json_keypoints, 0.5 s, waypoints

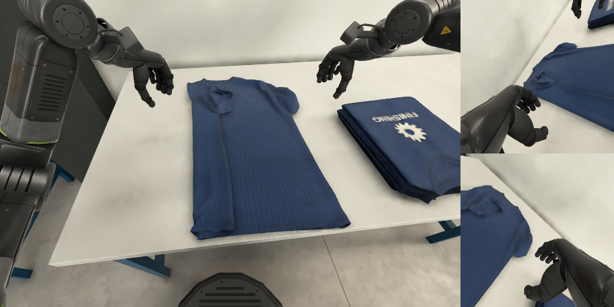R 628 -278 165, 1 0 -100, 97 22 1, 62, tips 15 8 124, 21 85 126, 4 86 125, -13 86 122, -27 88 109. L 555 177 183, 0 -1 -100, -89 46 0, 42, tips 15 -18 124, 21 -75 125, 4 -75 125, -12 -76 122, -28 -78 109. Base. Head 0 43. Camera 151 1 466, 62 0 -79, 0 -100 0
{"right": {"points": [627.7, -278.1, 284.7, 588.3, -287.4, 164.5, 668.5, -268.9, 164.9], "thumb": [14.9, 8.2, 124.3], "index": [21.1, 85.5, 125.6], "middle": [4.1, 85.5, 125.2], "ring": [-12.6, 85.9, 121.8], "little": [-27.4, 88.4, 109.2]}, "left": {"points": [555.0, 177.9, 303.3, 527.3, 191.3, 183.3, 582.3, 162.9, 183.4], "thumb": [15.0, -18.2, 124.2], "index": [20.9, -75.4, 125.0], "middle": [3.9, -75.0, 125.2], "ring": [-12.4, -75.8, 121.8], "little": [-27.6, -78.1, 109.0]}, "base": [0.0, 0.0, 0.000], "head": [-0.001, 0.753]}

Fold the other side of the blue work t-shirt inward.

{"right": {"points": [628.0, -278.4, 284.4, 588.4, -287.8, 164.2, 668.8, -269.2, 164.6], "thumb": [14.9, 8.1, 124.3], "index": [21.1, 85.7, 125.6], "middle": [4.1, 85.7, 125.2], "ring": [-12.5, 86.0, 121.8], "little": [-27.0, 88.1, 109.0]}, "left": {"points": [555.3, 177.5, 303.0, 527.2, 190.9, 183.0, 582.7, 162.4, 183.0], "thumb": [14.9, -17.6, 124.7], "index": [20.6, -75.9, 125.1], "middle": [3.9, -74.9, 125.1], "ring": [-12.4, -75.9, 121.8], "little": [-27.5, -78.2, 109.0]}, "base": [13.4, -134.5, 0.185]}
